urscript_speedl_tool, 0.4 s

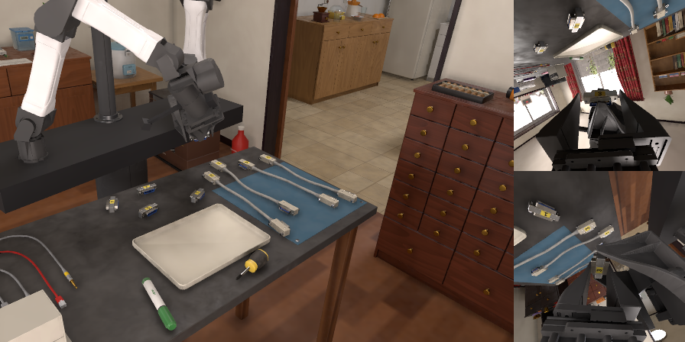R -122 456 1061, 39 76 53, -29 -44 85, 27. L -123 462 1068, 26 24 -94, 96 -19 21, 69. Camera 617, 4 46 89, 100 -8 0

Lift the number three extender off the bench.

speedl(in_tool([0.002, 0.000, -0.001, 0.00, 0.01, 0.01]), a=5) # right
rq_move(197) # right
speedl(in_tool([0.000, 0.002, 0.000, -0.01, 0.00, 0.00]), a=5) # left
rq_move(104) # left
